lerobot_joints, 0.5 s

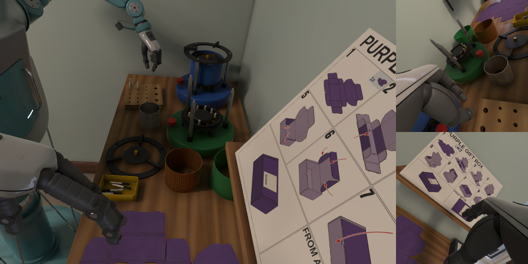R joints 105 77 -64 106 -105 74 -151, 523 -408 445, 29 0 -96, 96 0 29, 96, tips 15 -12 123, 21 106 124, 4 106 125. L joints 43 103 -56 104 126 -40 -44, 391 476 173, -4 -6 -100, -87 50 0, 8, tips 15 -30 124, 15 -63 125, 6 -44 74. Torso joints 305. Base. Camera 654 -554 710, -3 78 -63, 99 12 10
{"right_j1.pos": 105.2, "right_j2.pos": 77.0, "right_j3.pos": -63.8, "right_j4.pos": 106.4, "right_j5.pos": -104.7, "right_j6.pos": 74.4, "right_j7.pos": -150.9, "right_grip.pos": 100, "right_thumb_x.pos": 15.0, "right_thumb_y.pos": -12.0, "right_thumb_z.pos": 123.1, "right_index_x.pos": 21.2, "right_index_y.pos": 105.6, "right_index_z.pos": 124.3, "right_middle_x.pos": 4.1, "right_middle_y.pos": 106.3, "right_middle_z.pos": 125.3, "left_j1.pos": 42.6, "left_j2.pos": 102.6, "left_j3.pos": -56.1, "left_j4.pos": 103.6, "left_j5.pos": 126.3, "left_j6.pos": -39.5, "left_j7.pos": -44.2, "left_grip.pos": 8, "left_thumb_x.pos": 15.1, "left_thumb_y.pos": -30.4, "left_thumb_z.pos": 124.3, "left_index_x.pos": 15.2, "left_index_y.pos": -62.7, "left_index_z.pos": 125.4, "left_middle_x.pos": 6.5, "left_middle_y.pos": -44.0, "left_middle_z.pos": 74.1, "t1.pos": 305.0, "forward.pos": 0.0, "left.pos": 0.0, "turn_left.pos": 0.0}

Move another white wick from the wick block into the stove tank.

{"right_j1.pos": 105.2, "right_j2.pos": 77.0, "right_j3.pos": -63.8, "right_j4.pos": 106.3, "right_j5.pos": -104.8, "right_j6.pos": 74.4, "right_j7.pos": -151.0, "right_grip.pos": 100, "right_thumb_x.pos": 15.0, "right_thumb_y.pos": -12.0, "right_thumb_z.pos": 123.1, "right_index_x.pos": 21.2, "right_index_y.pos": 105.6, "right_index_z.pos": 124.3, "right_middle_x.pos": 4.0, "right_middle_y.pos": 106.3, "right_middle_z.pos": 125.3, "left_j1.pos": 47.7, "left_j2.pos": 105.4, "left_j3.pos": -74.6, "left_j4.pos": 95.7, "left_j5.pos": 147.4, "left_j6.pos": -44.2, "left_j7.pos": -74.0, "left_grip.pos": 8, "left_thumb_x.pos": 15.0, "left_thumb_y.pos": -30.5, "left_thumb_z.pos": 124.3, "left_index_x.pos": 15.0, "left_index_y.pos": -63.3, "left_index_z.pos": 124.6, "left_middle_x.pos": 6.4, "left_middle_y.pos": -44.0, "left_middle_z.pos": 74.2, "t1.pos": 305.0, "forward.pos": -0.2, "left.pos": 0.2, "turn_left.pos": 0.0}
